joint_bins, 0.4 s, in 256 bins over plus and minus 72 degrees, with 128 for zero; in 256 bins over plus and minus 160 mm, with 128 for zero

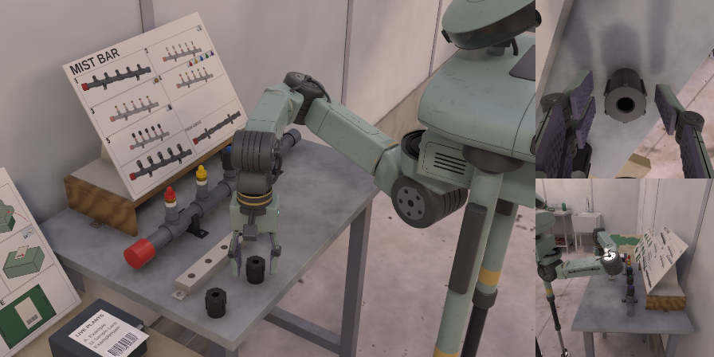R joints 18 102 -70 128 -68 97 -4, 456 265 37, 0 1 -100, -88 -47 0, 57. Torso joints 577. Base. Camera -69 1019 798, 47 -71 -53, -83 -55 0

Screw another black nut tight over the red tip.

128 128 128 128 128 128 128 56 128 128 128 128
